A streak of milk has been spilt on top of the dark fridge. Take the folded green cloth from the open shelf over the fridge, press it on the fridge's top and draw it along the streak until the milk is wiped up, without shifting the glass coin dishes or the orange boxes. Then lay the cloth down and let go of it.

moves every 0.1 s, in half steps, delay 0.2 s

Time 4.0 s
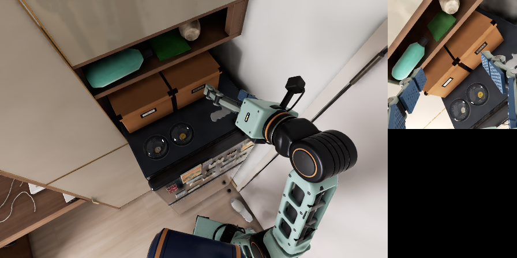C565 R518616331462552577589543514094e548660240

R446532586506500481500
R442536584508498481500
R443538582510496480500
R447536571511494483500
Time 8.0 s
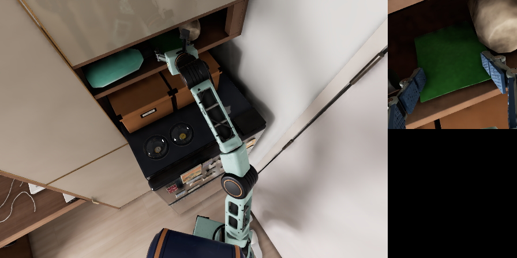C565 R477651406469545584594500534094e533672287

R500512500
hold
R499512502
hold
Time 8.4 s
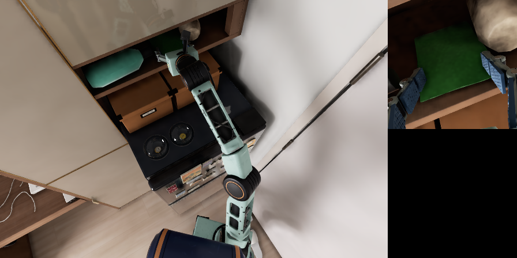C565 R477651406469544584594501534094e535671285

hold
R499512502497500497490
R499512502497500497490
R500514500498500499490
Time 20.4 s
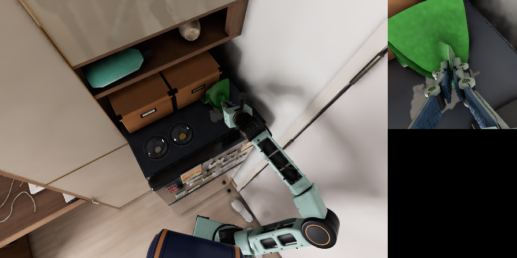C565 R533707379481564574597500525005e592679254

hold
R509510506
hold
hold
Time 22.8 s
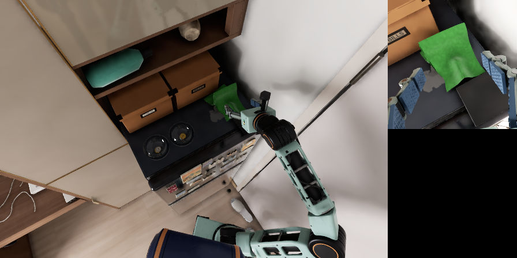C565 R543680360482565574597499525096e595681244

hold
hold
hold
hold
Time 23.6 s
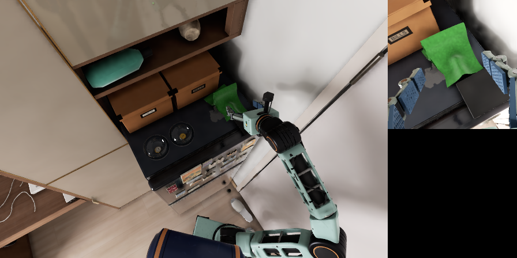C565 R544678357482565574597500525096e595681243

hold
hold
hold
hold
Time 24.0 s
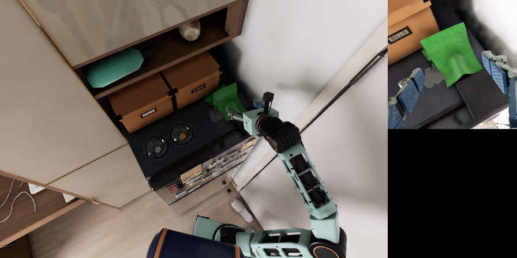C565 R544678357482565574597500525096e595681243

hold
hold
hold
hold
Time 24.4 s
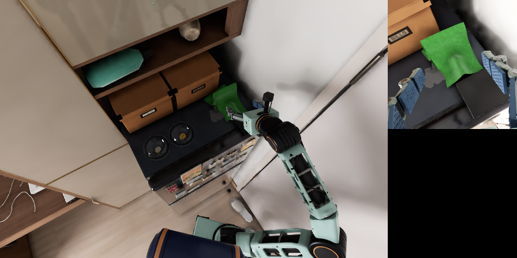C565 R544678357482565574597500525096e595681243

hold
hold
hold
hold
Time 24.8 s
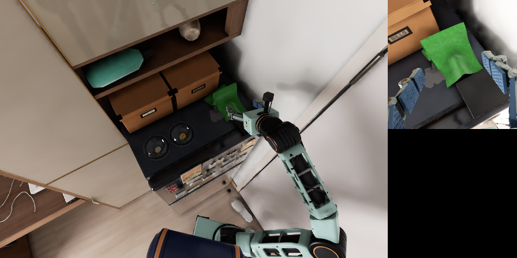C565 R544678357482565574597500525096e595681243

done
